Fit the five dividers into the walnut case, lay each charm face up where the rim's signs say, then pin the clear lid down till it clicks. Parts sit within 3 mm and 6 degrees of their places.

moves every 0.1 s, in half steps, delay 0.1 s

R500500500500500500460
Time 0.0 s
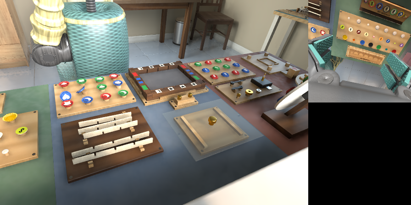C538 R399518326501600500409501460112e427477441

R509506501500496500460
R522514499500488500460
R543530499500476500460
R565546498500462500460e479490518
R580556496500454500460e477488518
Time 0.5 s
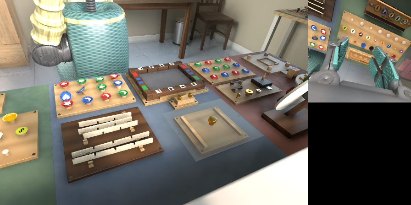C538 R408524326500600500417501444047e426476444

R585558497500450500462e494496510
R594564497500448500500e508502503
R592564496500448500500e509504501
R589564497498448499500e508502495
R592564496499448497500e506504490
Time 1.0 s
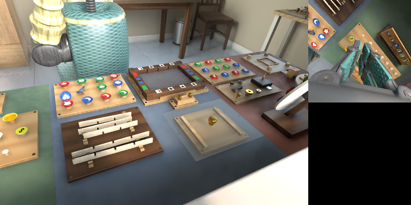C538 R431541325500600500452500412008e427477444

R591564498501448498500e507506485
R589564497500448500500e507508481
R590564495498446499500e508508476
R590564495499446497500e499506468
R590564495501448498500e477502455
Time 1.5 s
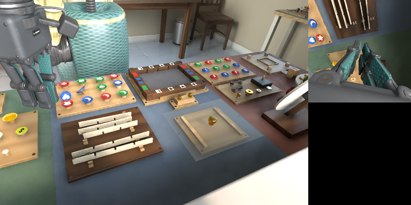C538 R456559324499600500501500400008e429479438

R589562497501450498500e477506450
R578564497498454499500
R563572497498462499500
R539562498499478497500
R517544499499492497500
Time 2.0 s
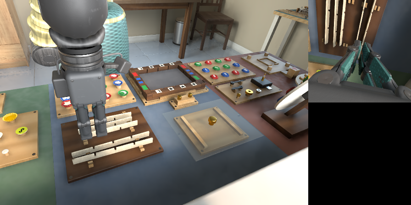C538 R475577323500600500537500407008e429482427

R504524500
R500510500500500500500
hold
hold
hold
hold
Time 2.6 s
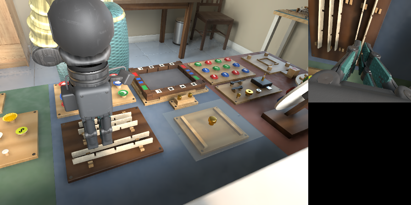C538 R475580323500600500538500407008e429482426

R504510500
R508520498
R509532496e516508493
R508534498
R506530501
R502522501
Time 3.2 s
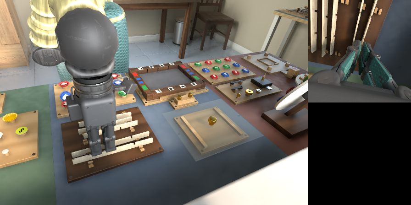C538 R477587322500600500538500407008e432484423

R500510500
hold
hold
R500498500498500499492
hold
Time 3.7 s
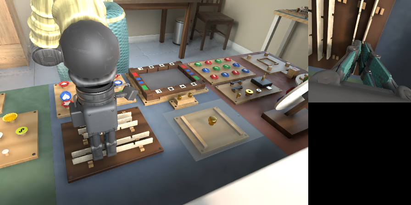C538 R477589322500600500537500407006e432484423

R500500500500500500500
hold
hold
hold
R501484503
R503468507
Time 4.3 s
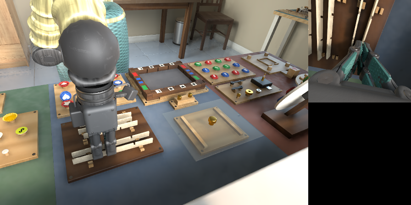C538 R477589322500600500537500407002e432484424

R508450521
R514446537e480480535
R525458565e474476545
R531480586e467474548
R537494599e464476546
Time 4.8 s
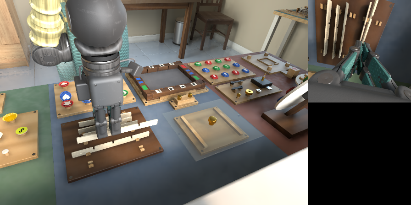C538 R481577333500600499537499407002e426479434

R538496602502498501500e458476537
R538498602e454478528
R538500602e462482530
R538500602e467486529
R538500602e457486513
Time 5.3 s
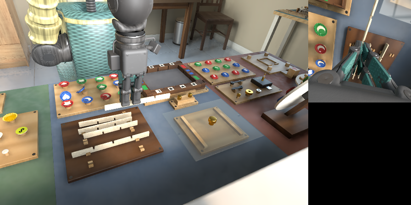C538 R491577360499600499538500408002e417473444

R538500602e446490492
R538500602e444494477
R538500602e449498468
R538500602502498501500e458500462
R539500600e468504456
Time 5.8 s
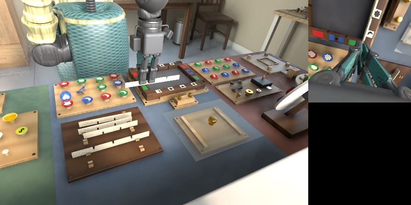C538 R501577388499600499538499408002e405472440

R537500599e476508452
R531504583e485512448
R525508565e491514447
R516518538e498514454
R508522517e501512465
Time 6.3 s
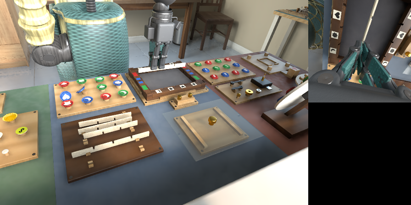C538 R509578410498600499539499408002e402474429

R502516504e501508479
Re498502492
hold
hold
R498504499498498499500e496502491
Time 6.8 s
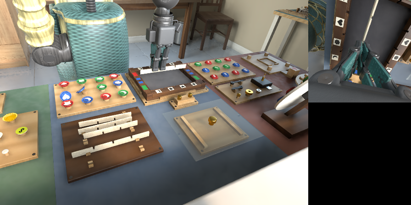C538 R510581411499600499539500408002e402475426

R494508499497496501500e493506481
R494508499497496501500e493508477
R498508499e496508476
Re499508476
R503504499500502500500e499510476
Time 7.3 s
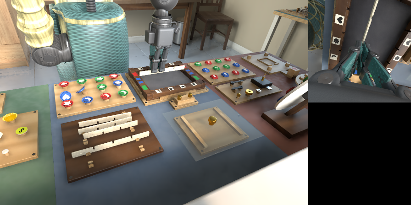C538 R509583410499600497541498409002e400477420

Re497510475
R501502498e498510477
R503502499e498508485
R503502502e500504493
R503502502501500498500e499500497
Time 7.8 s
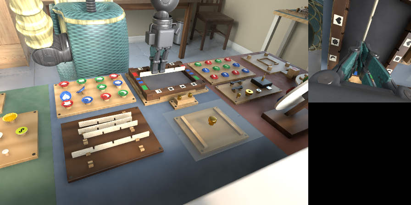C538 R510583410499600498541498409002e400479415

hold
R499502502501500498500
hold
R500502504501502498500
hold
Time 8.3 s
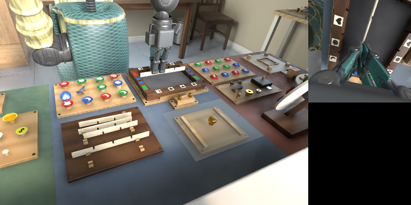C538 R510583411499600498540498409002e399479416

R500504500
R501504498501498498500
hold
R500500500
R500500500
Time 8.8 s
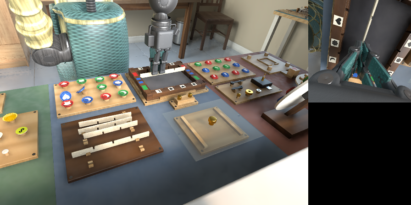C538 R509584411501600499541499409002e399479415

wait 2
R500506500
R500512500
R500512500
R500510500
hold
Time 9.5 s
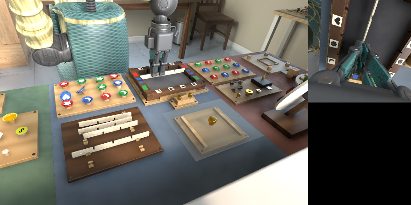C538 R509586410501600499541499409002e400480414

R500504500
hold
hold
hold
R500500500500500500510
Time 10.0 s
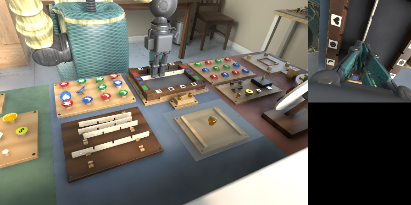C538 R509587410501600499541499409002e400480414

R500500500500500500506
hold
hold
hold
hold
R500484500
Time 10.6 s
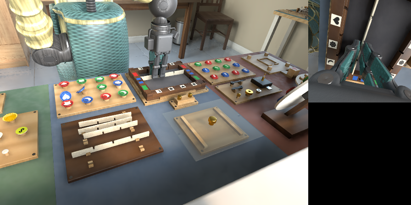C538 R509587410501600499541499409012e400480414

R497466493
R489456476
R482458453
R471474425
R463492408
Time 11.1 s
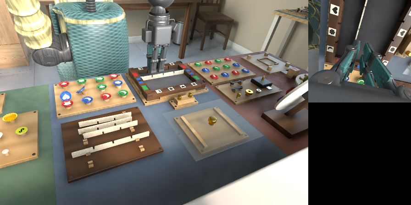C538 R505578401501600499541499409012e392480412

R458500398
R458500398e462526452
R459500396
R459502396
R460500399499500502500
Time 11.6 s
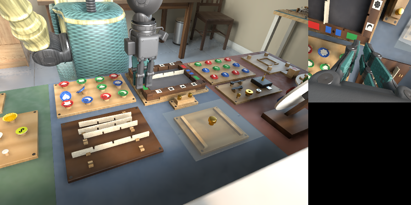C538 R494578373501600499541499409012e381487400

R460500399
R458500398
R460500399500502500500e474528462
R460500399e477530462
R460502399e482530465
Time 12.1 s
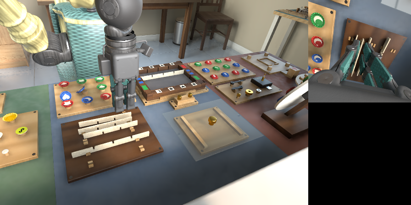C538 R483578346501600500540500408012e374494389

R463500408499500502500e486526470
R469500421
R479504447
R489506469
R497504489
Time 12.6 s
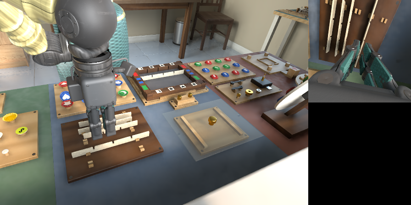C538 R476579327500600501540500408012e372500383

hold
R502500501
hold
hold
hold
R500512500
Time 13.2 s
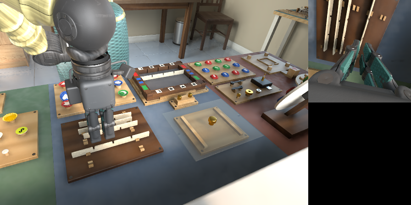C538 R476579327500600500540500408012e372500383

R498524499
R497534498500498500500
R498534499
R498532499
R500524500
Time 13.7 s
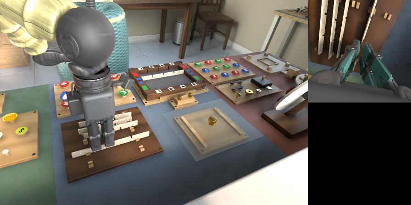C538 R475587327500600500541500409012e372502381

hold
R502502501
R500498500500500500488
hold
hold
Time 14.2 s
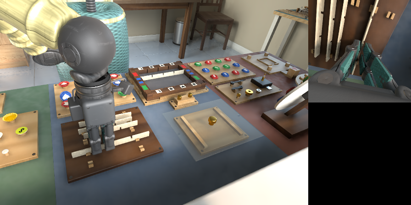C538 R475589327500600500541500409002e372502381

R502500501
hold
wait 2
R501484503
R501466506e494494506
R510450518e498488515
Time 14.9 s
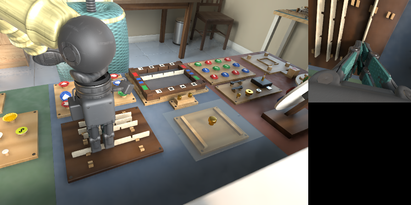C538 R475587327500600500541500409002e372501382

R520446536e506480525
R534460562e515474528
R545478583e523470531
R549494592e527472531
R551498596e530474531
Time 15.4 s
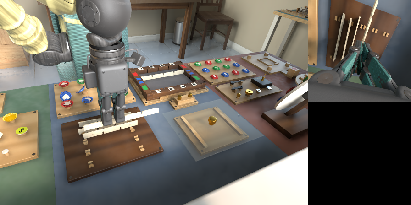C538 R483577342500600500541500409002e376494389

R551498596500500500500e533476530
R551500596e536476532
R551498596e536476532
R551498596e539478532
R551500596e543480534
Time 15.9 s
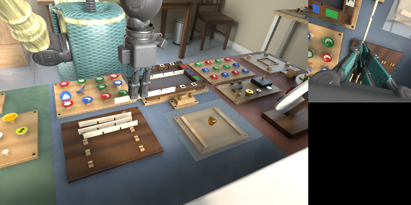C538 R497577368499600499541499409002e386487399

R551500596e544482535
R551498596500500500500e546482536
R550500593
R541504578
R533510561
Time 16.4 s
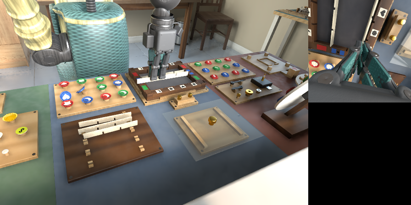C538 R510577393499600499541499409002e399482409

R520518536
R508522514
R501514503
R500504500
hold
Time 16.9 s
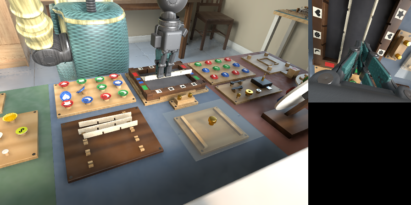C538 R514581400499600499541500409002e402482410

hold
R500506500499500502500
R499510502
R499510502499498502500
R500506500
R501504498
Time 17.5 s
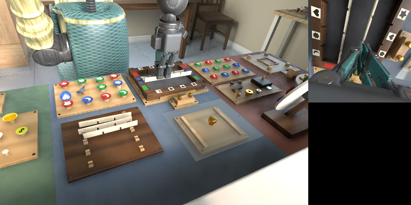C538 R514583400498600498541499409002e403482410

R501502498499502502500
R501502498499504502500
hold
R503502499500500500500
R503502502
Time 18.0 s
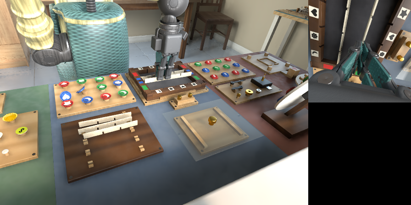C538 R514583400498600498540499408002e404482410

R503502502499500497500
R502502501
R501502503501500498500
hold
R500502504501502498500
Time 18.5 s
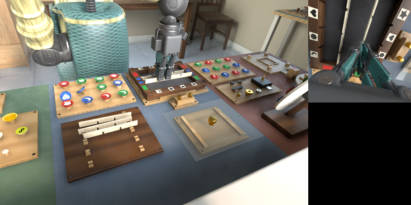C538 R514584400499600498540499409002e404482410

hold
R499502502
R500504500501500498500
R501504498
hold
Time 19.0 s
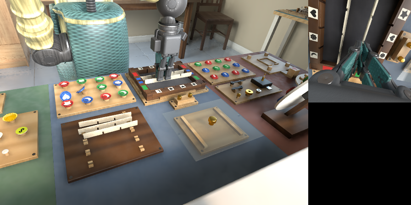C538 R514584400500600499540499408002e403482410

hold
R500506500500500500500
R500512500
R500514500
R500510500
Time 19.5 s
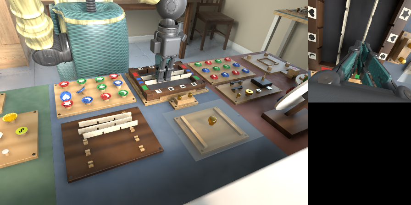C538 R514586400500600499540499408002e404483409

hold
R500502500
hold
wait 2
R500500500500500500510
R500500500500500500506
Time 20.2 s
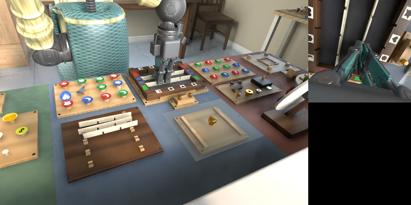C538 R514587400500600499540499408002e404483409

hold
hold
hold
hold
R498484499
R496466495
